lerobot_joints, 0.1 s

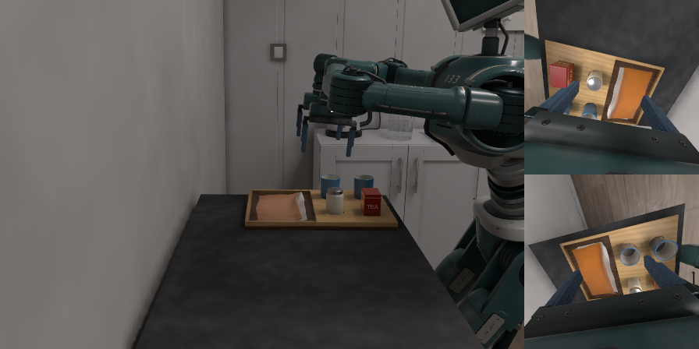R joints 92 64 -82 112 -90 95 -47, 433 -292 213, 9 0 -100, -99 -9 -9, 110. L joints 95 3 -86 91 -90 94 4, 407 -73 212, 10 1 -100, 99 10 10, 110. Torso joints 392. Base. Camera 395 1457 543, 12 -96 -25, -99 -12 0
{"right_j1.pos": 91.6, "right_j2.pos": 64.3, "right_j3.pos": -81.9, "right_j4.pos": 112.2, "right_j5.pos": -89.6, "right_j6.pos": 95.1, "right_j7.pos": -47.3, "right_grip.pos": 100, "left_j1.pos": 95.3, "left_j2.pos": 2.5, "left_j3.pos": -86.3, "left_j4.pos": 90.6, "left_j5.pos": -90.2, "left_j6.pos": 94.4, "left_j7.pos": 3.7, "left_grip.pos": 100, "t1.pos": 392.1, "forward.pos": 0.0, "left.pos": 0.0, "turn_left.pos": 0.0}

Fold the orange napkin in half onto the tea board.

{"done": true}
